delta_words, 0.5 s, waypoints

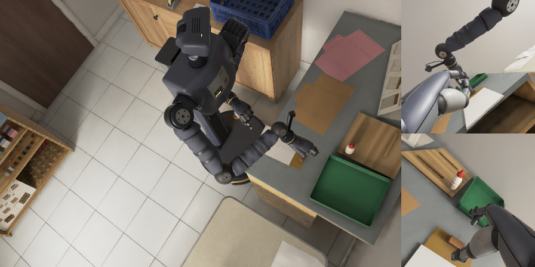R 105 1571 503, 4 100 -2, 88 -5 -46, 77, tips 20 5 127, 24 107 124, 5 87 126, -10 39 63, -21 38 57. L -152 1577 666, 42 71 -56, -43 71 56, 0, tips 33 -78 94, 29 -110 121, 5 -41 64, -10 -38 59, -22 -38 55. Base. Camera 2454, -23 90 37, 97 25 0

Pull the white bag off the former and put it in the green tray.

R right 0 open 19t495483496i500499500m501519500r500502503l500501503 L right 0 tipaway 0t499515515i498501501m500502512r500500500l500500500 B500500500
